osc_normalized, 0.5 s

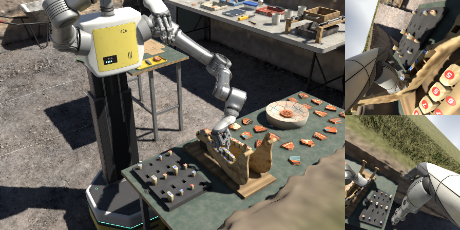R 529 56 604, 0 0 -100, 100 0 0, 104, tips 9 -10 133, 25 112 135, 7 113 135, -11 113 131. L 700 235 99, 42 -1 -91, 1 100 -1, 4, tips 16 -36 134, 18 -63 135, 7 -49 68, -11 -47 60. Base. Camera 1727 -537 1055, -76 39 -52, 48 88 -5

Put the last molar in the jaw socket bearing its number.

[0.000, 0.000, 0.000, 0.000, 0.000, 0.000, -1.00, 0.000, 0.000, 0.000, 0.000, 0.000, 0.000, 0.000, 0.000, 0.000, 0.000, 0.000, 0.000, 0.000, 0.000, 0.000, 0.000, 0.000, 0.000, 0.87, -0.014, 0.100, 0.029, -0.012, -0.100, 0.033, 0.000, 0.000, 0.000, 0.000, 0.000, 0.000, 0.000, 0.000, 0.000]
